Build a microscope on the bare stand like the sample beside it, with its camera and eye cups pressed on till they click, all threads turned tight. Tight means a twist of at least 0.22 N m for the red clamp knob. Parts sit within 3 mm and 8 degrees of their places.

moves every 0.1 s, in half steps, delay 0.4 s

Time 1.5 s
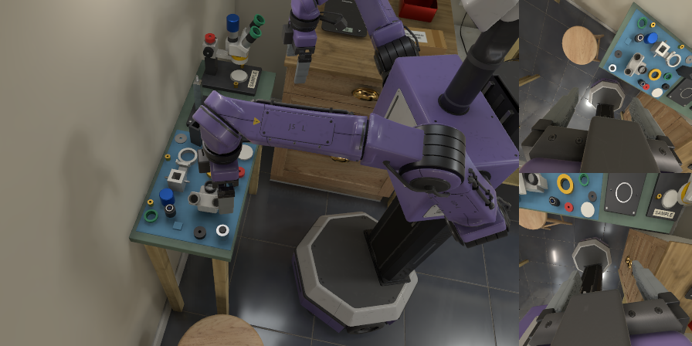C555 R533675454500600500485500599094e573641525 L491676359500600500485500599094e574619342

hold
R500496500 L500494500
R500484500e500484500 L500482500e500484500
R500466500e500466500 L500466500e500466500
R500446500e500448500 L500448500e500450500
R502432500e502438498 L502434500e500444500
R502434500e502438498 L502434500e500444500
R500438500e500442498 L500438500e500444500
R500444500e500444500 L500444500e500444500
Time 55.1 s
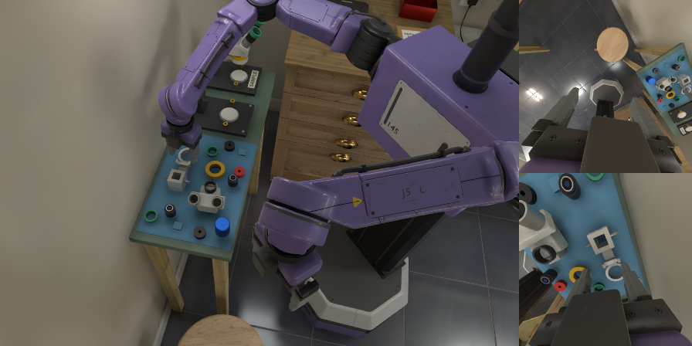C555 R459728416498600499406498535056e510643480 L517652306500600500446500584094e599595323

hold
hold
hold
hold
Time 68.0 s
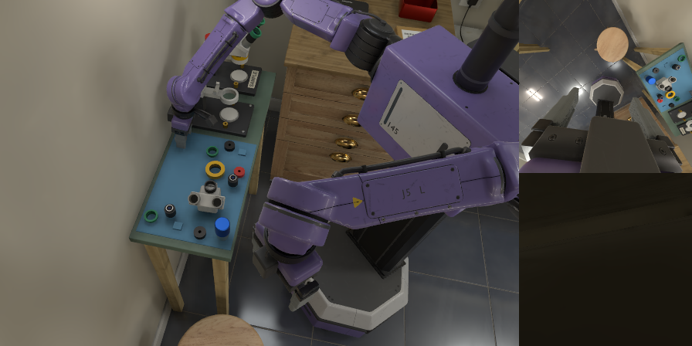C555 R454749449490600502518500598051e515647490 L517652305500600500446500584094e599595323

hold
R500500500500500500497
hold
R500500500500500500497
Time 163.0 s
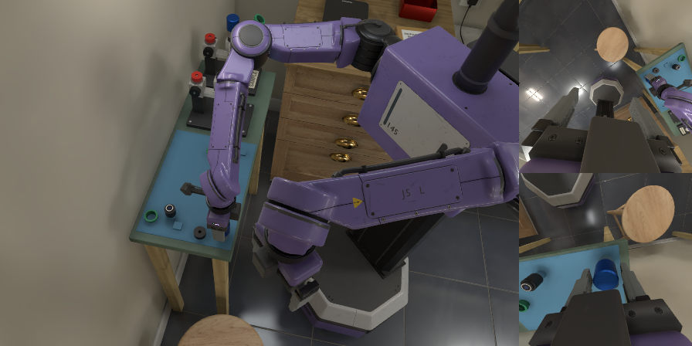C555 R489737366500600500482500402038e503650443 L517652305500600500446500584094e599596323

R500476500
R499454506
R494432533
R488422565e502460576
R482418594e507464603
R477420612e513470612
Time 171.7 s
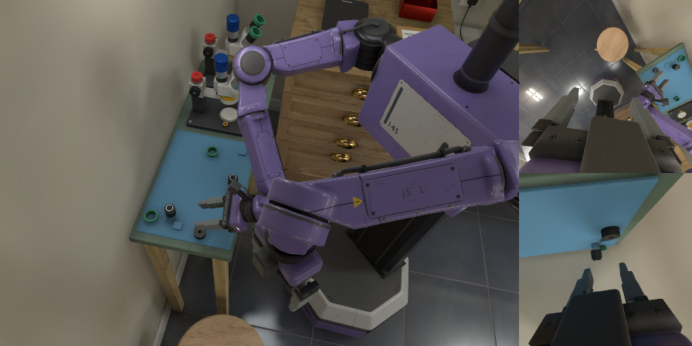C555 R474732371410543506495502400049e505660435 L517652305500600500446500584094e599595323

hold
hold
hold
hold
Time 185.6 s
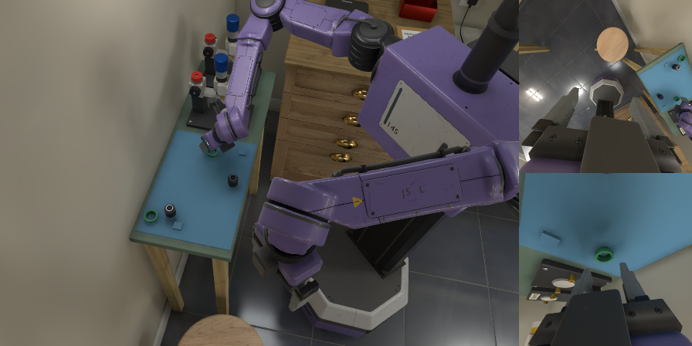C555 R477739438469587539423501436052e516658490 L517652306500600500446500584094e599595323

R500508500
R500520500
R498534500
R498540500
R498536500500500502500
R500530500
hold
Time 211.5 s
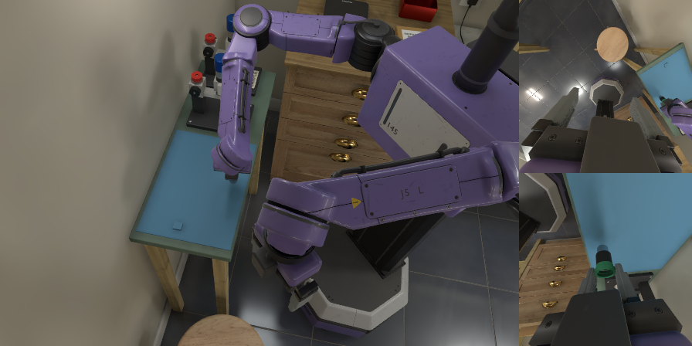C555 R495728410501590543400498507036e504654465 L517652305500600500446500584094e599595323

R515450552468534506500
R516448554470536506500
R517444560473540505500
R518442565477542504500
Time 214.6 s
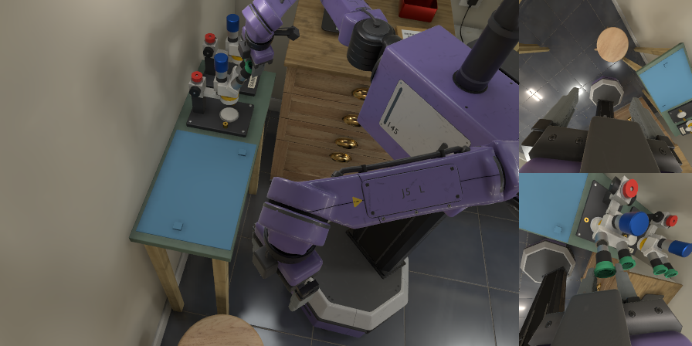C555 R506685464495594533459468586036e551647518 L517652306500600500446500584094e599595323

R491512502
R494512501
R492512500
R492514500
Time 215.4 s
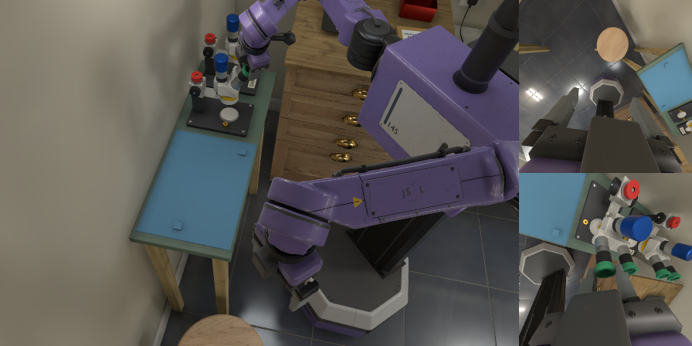C555 R504689465495594534460467586036e550648517 L517652305500600500446500584094e599595323

R496508501
hold
hold
hold
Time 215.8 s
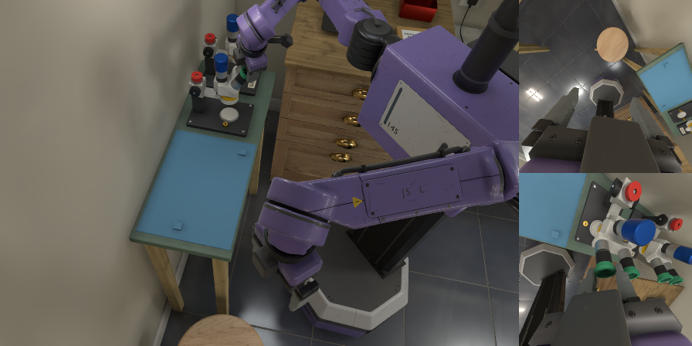C555 R503692465495594533460467586036e550649517 L517652305500600500446500584094e599595323

hold
hold
hold
R500502500500500500511
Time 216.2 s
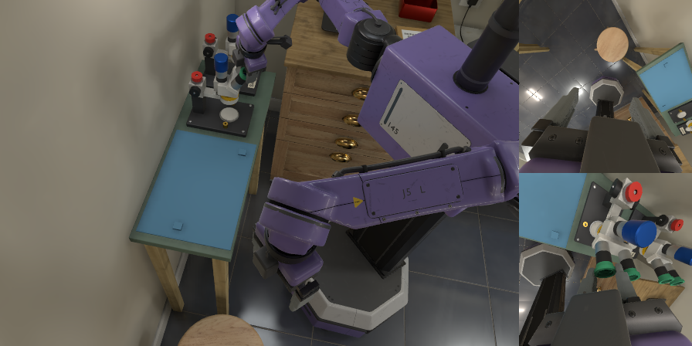C555 R502692465495594534460467586036e549649517 L517652305500600500446500584094e599595323

hold
hold
R500500500
R501492496
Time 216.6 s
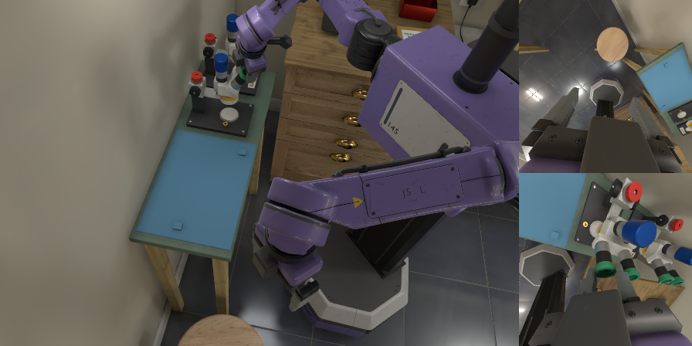C555 R502692465495594534460467586036e549649517 L517652305500600500446500584094e599595323

R500474488
R498462477494500499500
R495464464480500496500
R491472453467500494500
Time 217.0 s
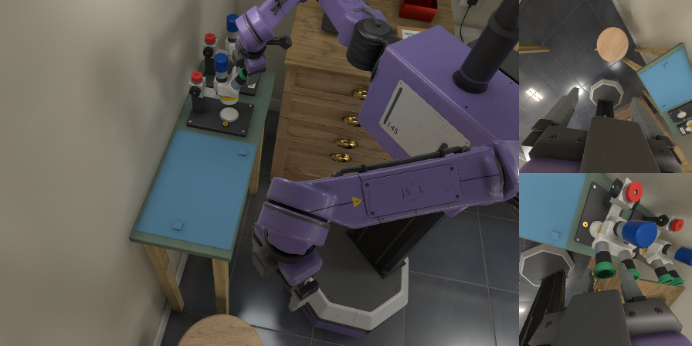C555 R502693465495594534460467586047e549649517 L517652306500600500446500584094e599595323

R487478440456500494500
R479478429456500494500
R470472411466500496500
R464466401484500499500
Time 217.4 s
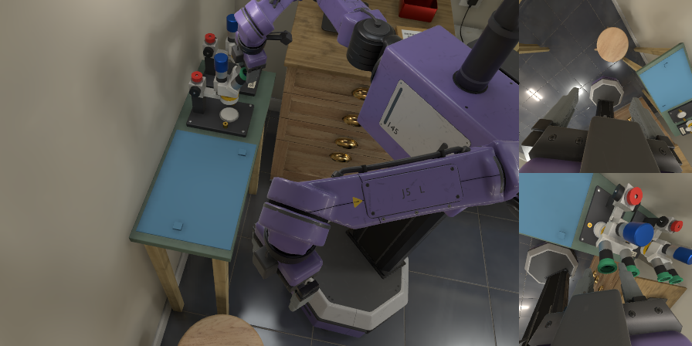C555 R502687461496596528460472587047e547648516 L517652305500600500446500584094e599595323

R467468408508500502500
R472472425528500503500
R476476443538500505500
R480480455539498508540
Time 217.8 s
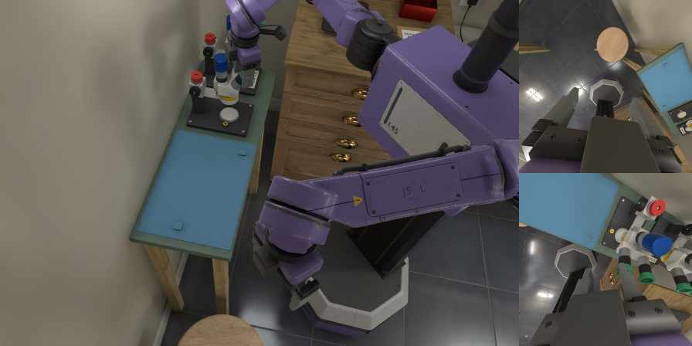C555 R498684450499600507459493591047e544650515 L517652306500600500446500584094e599595323

R484484468531498508540
R489488482523500506540
R493492493513500505517
hold
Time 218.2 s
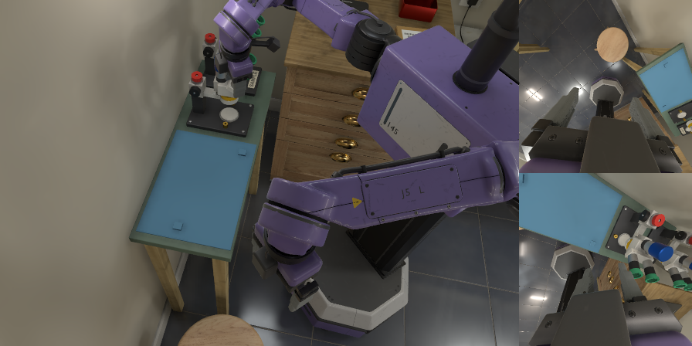C555 R494679438498598521459480589047e527647503 L517652305500600500446500584094e599595323

hold
hold
hold
hold
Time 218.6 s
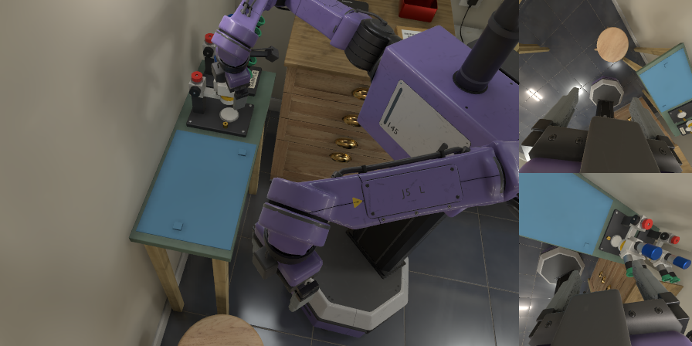C555 R492677434495594533460468586094e519642495 L517652305500600500446500584094e599595323

hold
hold
hold
hold
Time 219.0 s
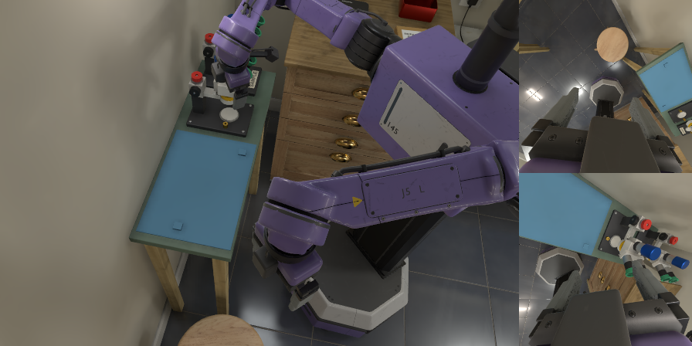C555 R492677435495594533460467586094e519642495 L517652306500600500446500584094e599595323

hold
hold
hold
hold
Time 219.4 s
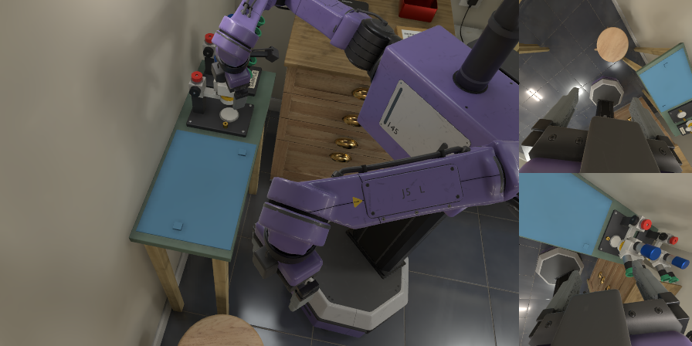C555 R492677435495594533460467586094e519642495 L517652306500600500446500584094e599595323

done
